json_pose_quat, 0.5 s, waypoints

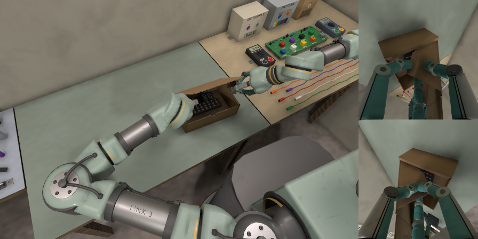R 490 -64 134, 51 37 -77, -82 48 -32, 1, tips 0 -7 145, 6 2 145, -10 7 148. L 489 156 131, 50 -38 -78, 83 46 31, 22, tips 0 20 146, 19 -11 145, -14 -8 145. Base. Camera 88 348 763, 48 -21 -85, -39 -92 1
{"right": {"position": [0.490, -0.064, 0.134], "rotation": [0.337, -0.511, 0.790, 0.018], "gripper": 0.001, "thumb": [0.000, -0.007, 0.145], "index": [0.006, 0.002, 0.145], "middle": [-0.010, 0.007, 0.148]}, "left": {"position": [0.489, 0.156, 0.131], "rotation": [0.333, 0.517, 0.788, -0.022], "gripper": 0.022, "thumb": [0.000, 0.020, 0.146], "index": [0.019, -0.011, 0.145], "middle": [-0.014, -0.008, 0.145]}, "base": [0.000, 0.000, 0.000]}

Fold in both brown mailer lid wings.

{"right": {"position": [0.490, -0.063, 0.132], "rotation": [0.335, -0.515, 0.789, 0.020], "gripper": 0.000, "thumb": [0.000, 0.003, 0.140], "index": [-0.008, -0.005, 0.136], "middle": [0.009, -0.005, 0.135]}, "left": {"position": [0.478, 0.159, 0.131], "rotation": [0.332, 0.518, 0.788, -0.022], "gripper": 0.023, "thumb": [0.000, 0.021, 0.146], "index": [0.018, -0.011, 0.146], "middle": [-0.017, -0.010, 0.146]}}
